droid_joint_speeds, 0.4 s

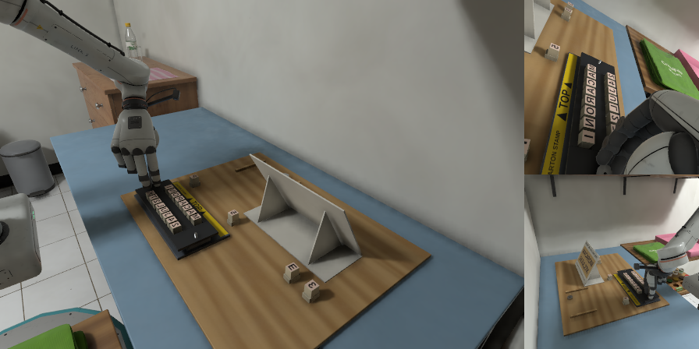R joints -15 15 114 -57 93 113, 486 -8 61, 1 0 -100, -39 -92 0, 18, tips 20 43 177, 33 83 178, 9 81 178, -14 61 79, -31 59 72. Torso joints 424. Base. Camera 295 -808 511, 51 71 -49, 82 -58 0

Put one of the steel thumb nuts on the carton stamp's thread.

[0.36, 0.39, -0.56, 0.49, 0.75, 0.75, 0.98, 0.000, 0.000, 0.000, 0.000, 0.000, 0.000, 0.000, 0.000, 0.000, 0.000, 0.000, 0.000, 0.000, 0.000, 0.000, 0.000, 0.000, 0.000, 0.000]
